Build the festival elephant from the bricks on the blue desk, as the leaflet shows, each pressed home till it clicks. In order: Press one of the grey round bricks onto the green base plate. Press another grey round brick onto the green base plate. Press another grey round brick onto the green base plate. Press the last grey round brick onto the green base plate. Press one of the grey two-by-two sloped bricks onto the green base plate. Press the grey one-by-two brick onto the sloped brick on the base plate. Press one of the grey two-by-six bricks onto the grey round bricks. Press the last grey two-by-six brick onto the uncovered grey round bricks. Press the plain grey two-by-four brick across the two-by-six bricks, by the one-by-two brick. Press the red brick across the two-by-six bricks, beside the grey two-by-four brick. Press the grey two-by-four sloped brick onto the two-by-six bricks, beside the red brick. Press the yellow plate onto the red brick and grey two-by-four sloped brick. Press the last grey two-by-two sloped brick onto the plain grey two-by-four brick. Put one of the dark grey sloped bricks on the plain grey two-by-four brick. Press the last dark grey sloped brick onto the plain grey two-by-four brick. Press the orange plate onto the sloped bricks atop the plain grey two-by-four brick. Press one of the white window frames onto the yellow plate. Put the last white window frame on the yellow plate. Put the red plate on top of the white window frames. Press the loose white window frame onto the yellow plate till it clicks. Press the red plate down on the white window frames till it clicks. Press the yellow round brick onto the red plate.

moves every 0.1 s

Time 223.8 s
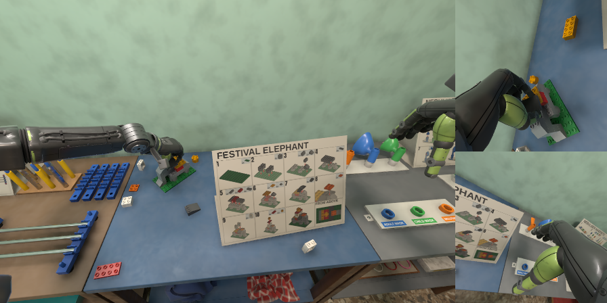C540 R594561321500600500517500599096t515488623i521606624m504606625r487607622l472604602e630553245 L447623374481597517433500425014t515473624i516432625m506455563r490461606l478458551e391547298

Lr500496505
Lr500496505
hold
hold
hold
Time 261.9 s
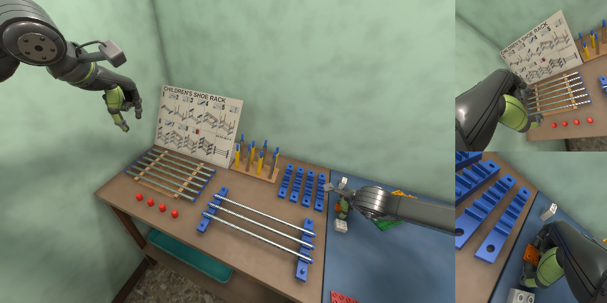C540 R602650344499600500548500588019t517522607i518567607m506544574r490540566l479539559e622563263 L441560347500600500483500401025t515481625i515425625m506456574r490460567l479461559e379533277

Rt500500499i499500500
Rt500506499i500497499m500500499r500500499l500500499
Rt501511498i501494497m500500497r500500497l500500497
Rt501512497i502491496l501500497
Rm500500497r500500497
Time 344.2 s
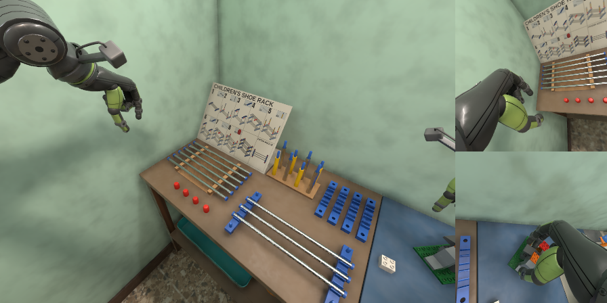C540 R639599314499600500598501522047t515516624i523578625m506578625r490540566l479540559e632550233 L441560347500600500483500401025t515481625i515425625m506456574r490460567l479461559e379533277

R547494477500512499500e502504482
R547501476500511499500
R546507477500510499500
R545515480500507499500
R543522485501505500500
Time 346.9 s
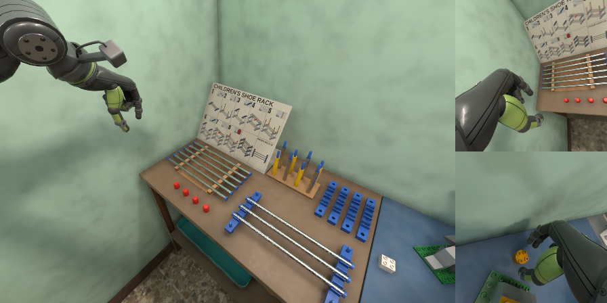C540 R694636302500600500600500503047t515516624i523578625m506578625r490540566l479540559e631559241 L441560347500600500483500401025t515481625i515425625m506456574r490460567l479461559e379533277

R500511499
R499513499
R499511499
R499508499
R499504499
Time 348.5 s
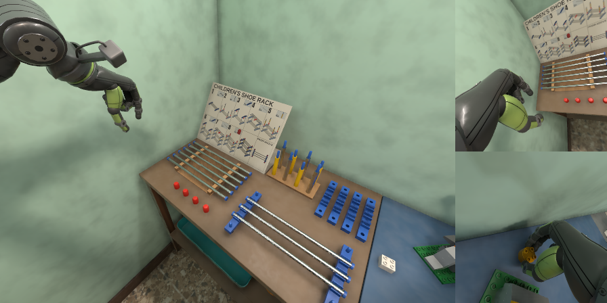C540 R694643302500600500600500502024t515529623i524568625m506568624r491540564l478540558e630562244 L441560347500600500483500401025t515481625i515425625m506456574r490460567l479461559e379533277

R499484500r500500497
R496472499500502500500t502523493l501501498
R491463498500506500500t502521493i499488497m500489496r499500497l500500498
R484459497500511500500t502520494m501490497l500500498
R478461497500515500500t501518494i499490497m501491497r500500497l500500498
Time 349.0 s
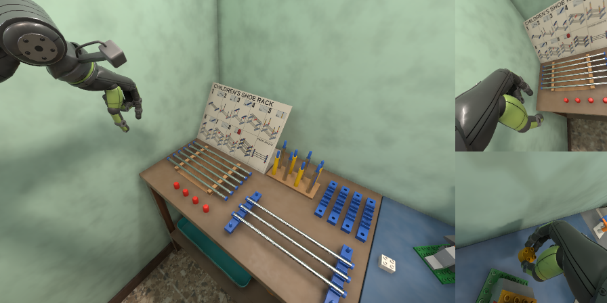C540 R690629302500600500600500494024t515529624i524568625m506568624r490540560l479540554e631557238 L441560347500600500483500401025t515481625i515425625m506456574r490460567l479461559e378533278

R475464497500518500500t501516496i498491498m500492498r500501497l500501498
R474467497500519500500t501514496i498492498l500501498
R474468497500518500500m500493497l500501498
R474470496499518500500t501513496i499493498r500501499
R473473496499519501500m500494498e498490509
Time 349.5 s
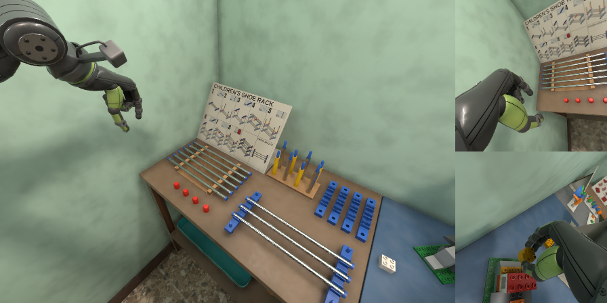C540 R677612300501600500592500461025t515528624i523568625m506568624r490541557l478541551e632552237 L441560347500600500483500401025t515481625i515425625m506456574r490460567l479461559e379533278

R473478496500519501500t501514496r500502499e498491510
R475487497500518500500t502516495i499492498m500492498e497492510
R478498497499516500500t502517495i499491498e497497510
R483507497499512500500
R491514498499506501500t501517495
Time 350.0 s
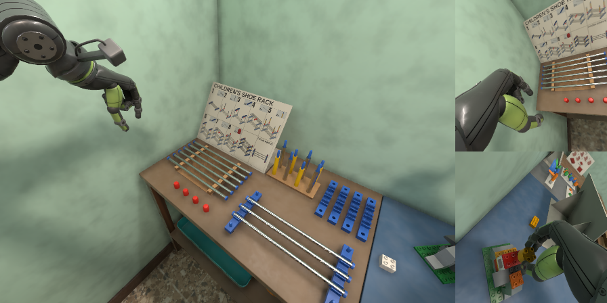C540 R666607299501600500577500436025t515528624i524568625m506568625r490543556l478541551e631549241 L441560347500600500483500401025t515481625i515425625m506456574r490460567l479461559e379533277

R496513499500502501500t501516495
hold
hold
hold
R503499501498499499500
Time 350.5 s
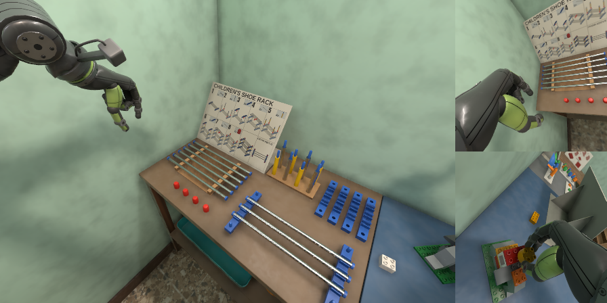C540 R664611299500600500576500435025t515528624i524568625m506568625r490543556l478541551e631550241 L441560347500600500483500401025t515481625i515425625m506456574r490460567l479461559e379533277

R507499503496498499500t501515496i499492498
R505499503496498499500
R502500501
R500502498
R499504498
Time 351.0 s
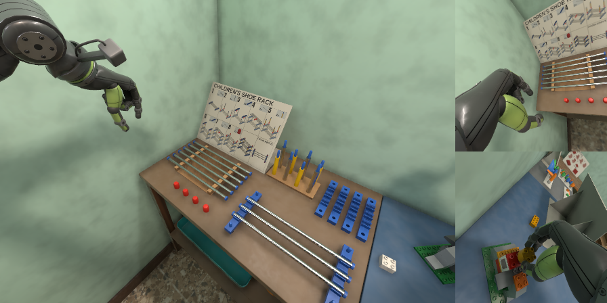C540 R667611300501600495577496436025t515528624i524568625m506568625r490543556l478541551e630550245 L441560347500600500483500401025t515481625i515425625m506456574r490460567l479461559e379533277

R499504499
R500503500t501514496m500493497
R500502499
R499503499
R499504499t501515496
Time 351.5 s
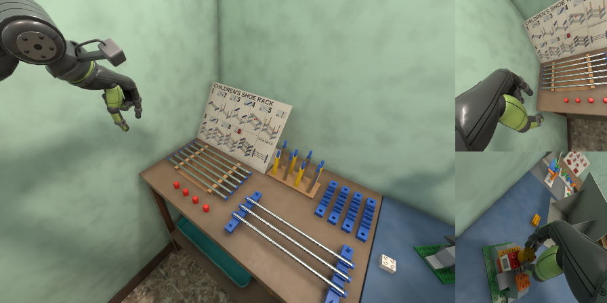C540 R667614300501600495577496436025t515528624i524568625m507568625r490543556l478541551e630551245 L441560347500600500483500401025t515481625i515425625m506456574r490460567l479461559e379533277

R499505499
R499506499
R499508499t502516496i498491498m499492498
R500509499
R500508499500500501500t502517495
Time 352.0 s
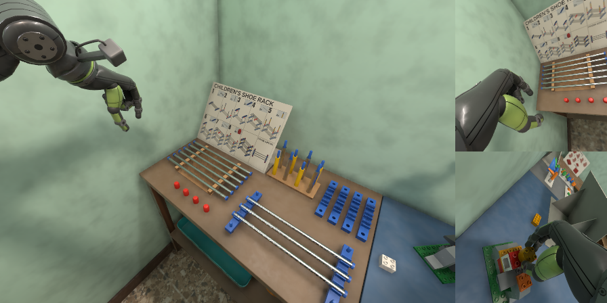C540 R667615300502600496577496436024t515528624i523568625m506568624r490543556l478541551e630551246 L441560347500600500483500401025t515481625i515425625m506456574r490460567l479461559e379533278

Rm500491497
R499506499
R499503499
R500500499
R500499499i499489497
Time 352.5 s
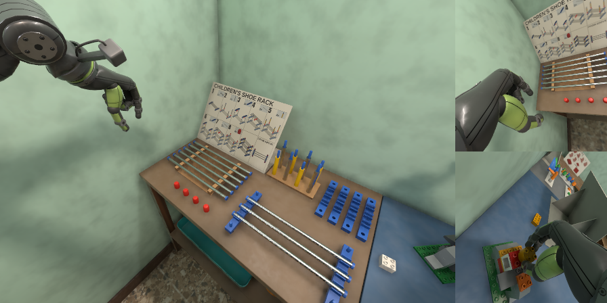C540 R667615300501600496577496436024t515529623i523568625m506568624r490543556l478541551e630551246 L441560347500600500483500401025t515481625i515425625m506456574r490460567l479461559e379533278

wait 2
Rt501509498i499495499m500495499
Rt499500500i499500500m500499500
Rt500498500i500502500m500502500
Rt500496500i500504500m500504500
Rt500494500i500506500m500506500r500499502l500499501
R499499499t500493500m500506500r500497503l501497503
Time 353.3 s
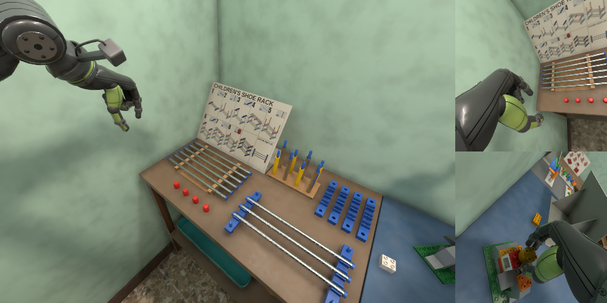C540 R667615300501600496577497436036t514523624i524573625m506573625r490542557l478541552e630551245 L441560347500600500483500401025t515481625i515425625m506456574r490460567l479461559e379533277

Rm500503500r500498506l501498505
R499498499r500499504
Rl500500502
Rr500500502l500500502
hold
Rr500500502
R499493499r500500502l500500502
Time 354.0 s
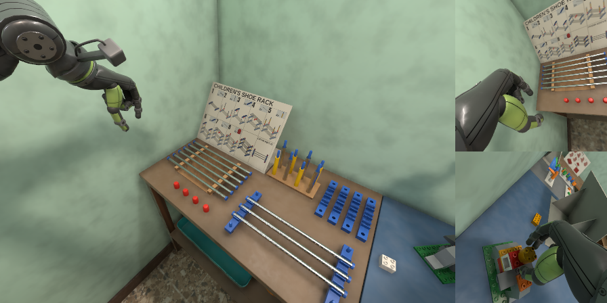C540 R667615300501600496577497436041t514519624i524575625m506575625r490541563l479539557e630551245 L441560347500600500483500401025t515481625i515425625m506456574r490460567l479461559e379533277

R499484499r500500502
R497474500500498500500r500500502
R491468501500493500500
R485468503500488500500
R480474505501485500500
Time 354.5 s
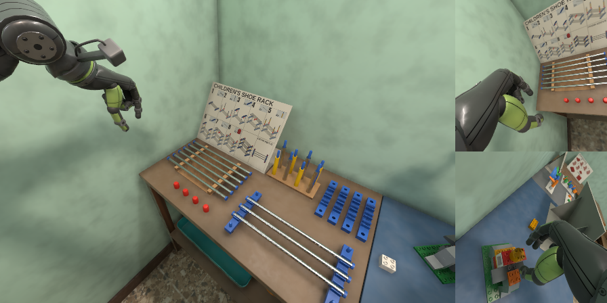C540 R663603301501600496583497444041t514519624i524575625m506575625r490540566l478539559e630548241 L441560347500600500483500401025t515481625i515425625m506456574r490460567l479461559e379533277

R477479505501483500500
R477482505500482500500
R477484505500481501500
R477486506500481501500
R477486506500482501500
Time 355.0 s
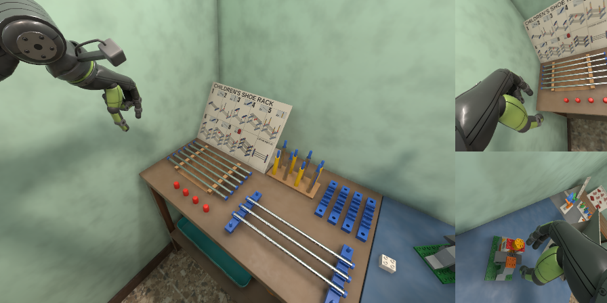C540 R652593304502600497597497475041t514519624i524575625m506575625r490540566l478539559e632547235 L441560347500600500483500401025t515481625i515425625m506456574r490460567l479461559e379533278

R477486505501482500500
R477486505501481500500
R477487505500481501500
R477486505500482501500
R477487505500482501500
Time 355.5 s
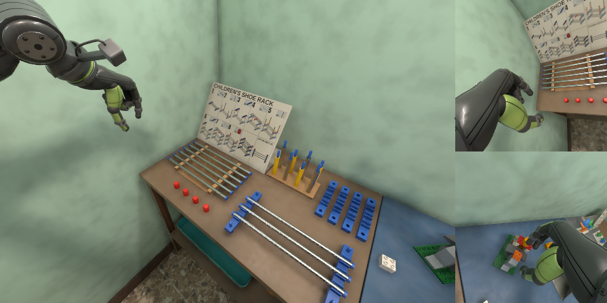C540 R639587308502600499600498509041t514519624i524575625m506575625r490540566l478539559e632547232 L441560347500600500483500401025t515481625i515425625m506456574r490460567l479461559e379533278

R477486505500481501500e500494495
R477486505500481501500e500495496
R477486505501482501500e500497497
R477487505501482501500
R477486505500482501500
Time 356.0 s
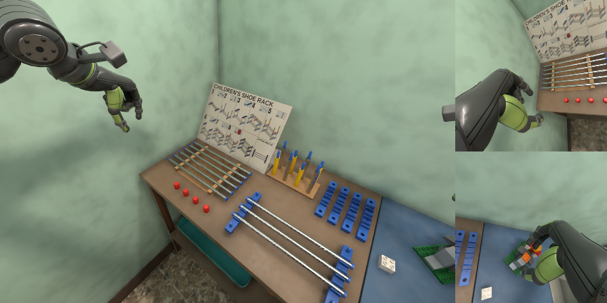C540 R627580311502600500591498542041t514519624i524575625m506575625r490540566l478539559e632546230 L441561347500600500483500401025t515481625i515425625m506456574r490460567l479461559e379533278

R477487505500482501500
R477487505500481500500
R477487505500481500500
R478486505500482501500
R478486505500482501500
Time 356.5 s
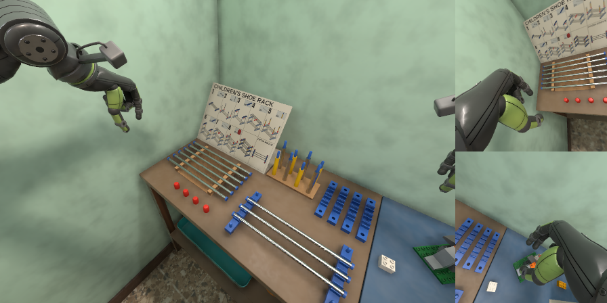C540 R615574315501600500571499570041t514519624i524575625m506575625r490540566l478539559e632544231 L441561347500600500483500401025t515481625i515425625m506456574r490460567l479461559e379533278

R477486505500481501500
R477487505500481501500
R477487506500482501500
R478487505500482501500
R478486505500482501500
